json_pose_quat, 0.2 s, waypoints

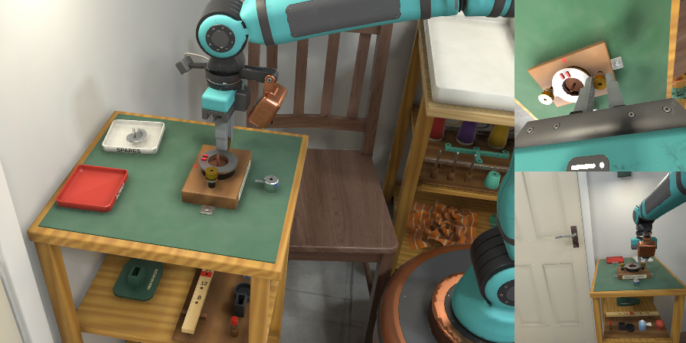R 666 -38 905, 0 0 -100, -24 -97 0, 20. Camera 592 865 1523, 1 -79 -61, -100 -4 3
{"arm": {"position": [0.666, -0.038, 0.905], "rotation": [0.000, -0.993, 0.121, 0.000], "gripper": 0.020}}

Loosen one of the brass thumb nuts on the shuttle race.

{"arm": {"position": [0.667, -0.038, 0.905], "rotation": [0.000, -0.982, 0.191, 0.001], "gripper": 0.033}}
